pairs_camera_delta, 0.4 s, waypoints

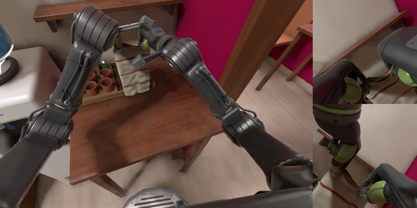R -50 -213 519, -34 -3 94, -31 -94 -15, 0, tips 14 40 125, 20 52 126, 6 45 63, -10 43 56, -22 41 51. L -130 -192 505, -2 28 96, 25 93 -27, 0, tips 16 -40 123, 17 -54 124, 7 -45 63, -11 -43 56, -22 -42 51. Base. Head -8 52. Camera 534, 0 -61 -79

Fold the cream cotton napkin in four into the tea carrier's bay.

R: position x=-11 y=-21 z=+29 rotation rx=-0.5 ry=+0.4 rz=-0.3 thumb thumb_x=+2 thumb_y=+17 thumb_z=-6 index index_x=+0 index_y=-17 index_z=-7 middle middle_x=+0 middle_y=+0 middle_z=+0 ring ring_x=+0 ring_y=+0 ring_z=+0 little little_x=+0 little_y=+0 little_z=+0 | L: position x=-11 y=-21 z=+29 rotation rx=-0.4 ry=+0.8 rz=+0.1 thumb thumb_x=+1 thumb_y=-11 thumb_z=-4 index index_x=+2 index_y=+10 index_z=-4 middle middle_x=+0 middle_y=+0 middle_z=+0 ring ring_x=+0 ring_y=+0 ring_z=+0 little little_x=+1 little_y=+0 little_z=+1 | base forward=+0 left=+0 turn_left=+0.0 | head pan=-0.1 tilt=-0.1
